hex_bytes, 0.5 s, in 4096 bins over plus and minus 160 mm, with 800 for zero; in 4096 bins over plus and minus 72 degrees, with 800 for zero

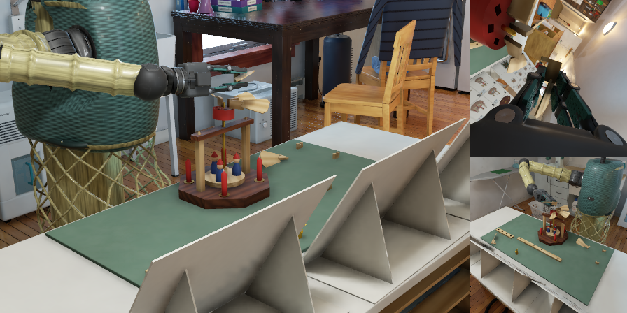R -4 380 1625, 87 8 48, -4 -97 24, 21. Base. Camera 702, -1 34 94, 100 2 0

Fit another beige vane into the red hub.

7FE5B469577A7EA8F7E25800800800
